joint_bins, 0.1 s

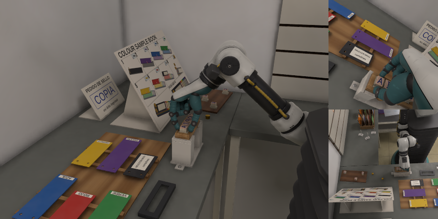R joints 5 2 127 5 -94 12, 424 -216 111, 2 16 -99, 99 -10 0, 13, tips 16 27 124, 16 65 125, 6 45 63, -10 43 56, -22 42 51. Torso joints 419. Base. Camera 271 501 496, 25 -87 -42, -96 -27 -1

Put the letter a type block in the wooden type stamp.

128 128 128 128 128 128 109 128 126 128 128 130 128 128 127 130 128 128 130 128 128 129 128 128 128 128
